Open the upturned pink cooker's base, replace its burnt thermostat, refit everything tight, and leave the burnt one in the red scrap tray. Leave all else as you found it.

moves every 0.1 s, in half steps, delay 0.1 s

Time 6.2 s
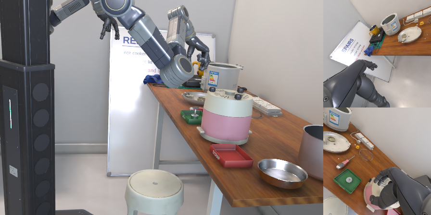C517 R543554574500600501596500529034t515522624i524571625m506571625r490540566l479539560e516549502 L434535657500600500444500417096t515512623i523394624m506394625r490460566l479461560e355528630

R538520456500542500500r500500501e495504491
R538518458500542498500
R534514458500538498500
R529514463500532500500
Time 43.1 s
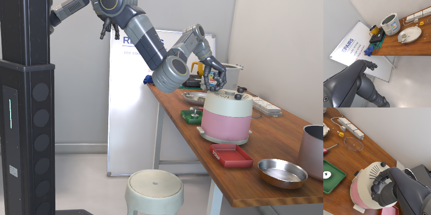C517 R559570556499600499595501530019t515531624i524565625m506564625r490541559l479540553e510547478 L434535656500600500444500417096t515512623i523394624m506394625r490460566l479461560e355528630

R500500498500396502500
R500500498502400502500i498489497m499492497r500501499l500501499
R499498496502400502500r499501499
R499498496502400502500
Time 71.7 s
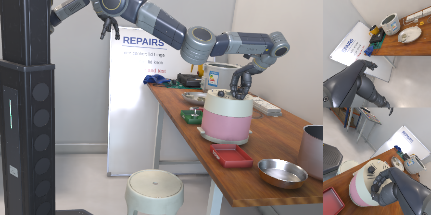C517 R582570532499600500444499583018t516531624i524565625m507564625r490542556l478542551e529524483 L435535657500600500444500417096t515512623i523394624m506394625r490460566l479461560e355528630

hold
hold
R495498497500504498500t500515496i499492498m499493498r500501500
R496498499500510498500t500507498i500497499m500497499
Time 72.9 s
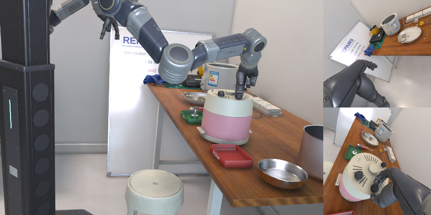C517 R581570531500600499537501593029t516526624i524570625m507569625r490542556l478542551e513537469 L434535656500600500444500417096t515512623i523394624m506394625r490460566l479461560e355528630

R496496503500610500500t500498500r500499503l500499503
R498498502500610500500i500501500r500499506l501499505
R496498503500610500500
R496500501498610500500r500500504l501499504
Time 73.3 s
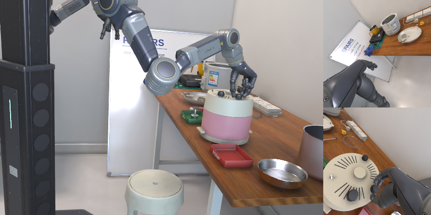C517 R581569532499600500593500537031t516524624i524570625m507570625r490540562l479540556e504548472 L434535657500600500444500417096t515512623i523394624m506394625r490460566l479461560e355528630

R498500500498610500500r500500502l500500502e538502561
R500502500498606500500r500500502l500500502
R500504500498590500500
R496506501498568500500
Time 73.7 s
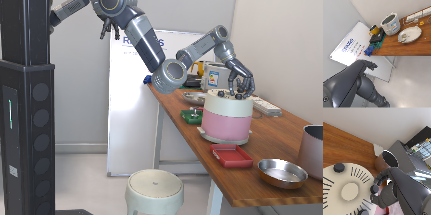C517 R581569532500600501591500459032t516524624i524571625m507570625r490540566l479539559e510550485 L434535657500600500444500417096t515512623i523394624m506394625r490460566l479461560e355528630

R496504499498538500500e522488527
R498500498
hold
hold
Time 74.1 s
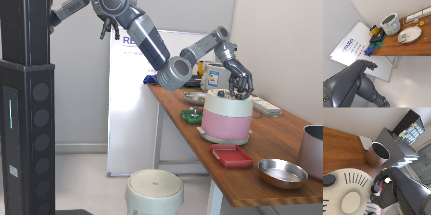C517 R581570532501600500579500439032t516524624i524571625m507570625r490540566l479539560e514549491 L434535657500600500444500417096t515512623i523394624m506394625r490460566l479461560e355528630

Rt499503500i500496500m500496500
Rt499504500i500495500
Rt500504500i500495500m500496500
Rt500504500i500495500
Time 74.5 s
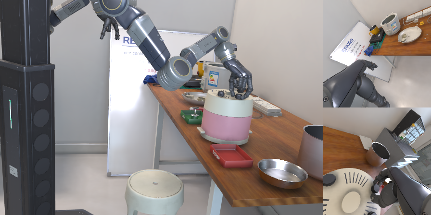C517 R581570533500600500579500439025t515527624i524567625m507567625r490540566l479539560e514549491 L434535657500600500444500417096t515512623i523394624m506394625r490460566l479461560e355528630

Rt500503500m500501500
Rt500499500i500499500m500499500
Rt500505499i499497499m499497499r500500499l500500499
Rt501511497i499494498m499494498r500500497l500500497
R498498498500496500500t501509497i499495498l501500497
R498498498500478502500t501509497i499494498r500500497
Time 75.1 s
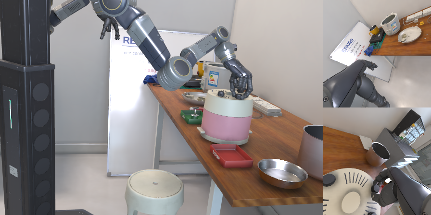C517 R581570532500600500579500439020t515530624i524564625m506566625r490540565l479539558e514549491 L434535657500600500444500417096t515512623i523394624m506394625r490460566l479461560e355528630

R498498498500452502500m500495498r500500497l501501498
R496498499500424500500t500510498l500500498
R495498497500402500500r500500497l500500498e458508436
R497498496502392500500t500511497i499494498m500494498l500500498
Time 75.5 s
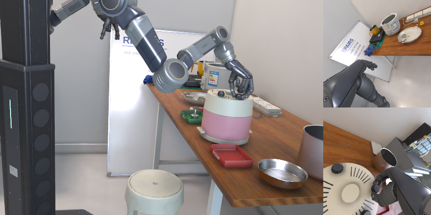C517 R581570532499600500595501469019t516531623i524564625m506565624r490540561l479540555e509551485 L434535657500600500444500417096t515512623i523394624m506394625r490460566l479461560e355528630

R497498496502390500500t500512496i499492498m500493498r500500497l500501498
R498498498502390500500t500514496l500501498e492476451
R498498498502392500500t500514495i498491497m500492497r499501498l500501498
R499498496502392502500
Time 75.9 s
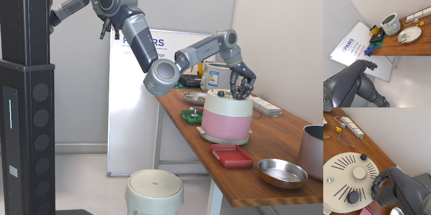C517 R581570532499600499587501549018t516531624i524564625m506565625r491540558l479541553e504548472 L434535656500600500444500417096t515512623i523394624m506394625r490460566l479461560e355528630

R499498496502390502500r500501499l500501499
R500498498502390500500
R500498498502390500500t500514496i499491498r500501499
R500498498500390502500
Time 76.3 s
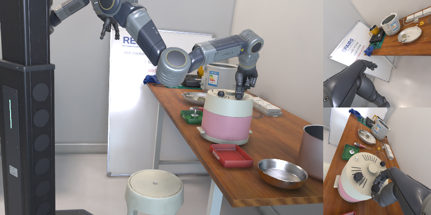C517 R581571532500600499525501597018t516531623i524564625m506565624r490541557l478542551e513539471 L434535657500600500444500417096t515512623i523394624m506394625r490460566l479461560e355528630

R500498498500392502500e579424565
R500498500502410500500
R500496500502434500500
R498496498500464500500t499515495r500501499
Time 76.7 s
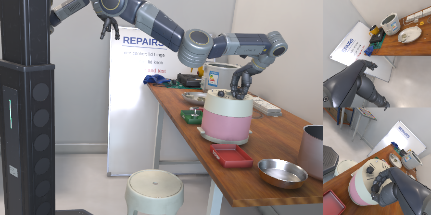C517 R581570532499600500451500587018t516531624i524563625m506565624r490542556l478542551e528525483 L435535657500600500444500417096t515512623i523394624m506394625r490460566l479461560e355528630

hold
Rt498512496i498493498m500494498
Rt499509497i499495498m500495498
Rt499507498i499496499m500496499
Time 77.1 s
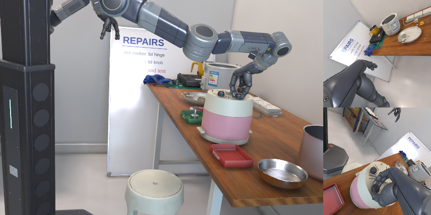C517 R581570532499600500437500578018t515531623i524564625m506565625r490543556l478542551e531522487 L434535656500600500444500417096t515512623i523394624m506394625r490460566l479461560e355528630

R498498500500502500500t500502500i500498500m500498500
R498498500500510500500t500499500i500501500m500501500
R498496498500524498500t500498500i500502500m500502500
R498494498500542498500t500497500i500503500m500503500
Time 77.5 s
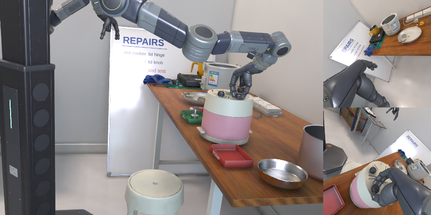C517 R581570532499600500442500581022t515529624i524565625m506566625r490543556l478542551e530522487 L434535656500600500444500417096t515512623i523394624m506394625r490460566l479461560e355528630

R498494498500572500500t500497500i500503500m500503500e455542442
R496494499500596500500m500501500
R494496499500606500500t500498500i500502500r500500501
R494496501500610500500t500498500i500502500m500501500r500499502l500500503e428558456
